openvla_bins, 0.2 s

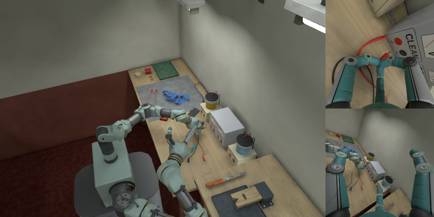R 110 116 1058, 37 -59 72, 93 20 -31, 142, tips 0 -82 147, 71 41 147, -71 41 147. L 274 148 1658, 66 42 62, 69 -66 -29, 2, tips 0 7 129, 9 -3 132, -9 -4 132. Base. Camera 1285, -8 -74 -67

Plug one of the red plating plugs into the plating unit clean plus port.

128 128 128 128 128 128 255 128 128 128 128 128 128 128 128 128 132 127 129 128 128 128 0 128 128 128 128 128 128 128 128 128 128 128 128
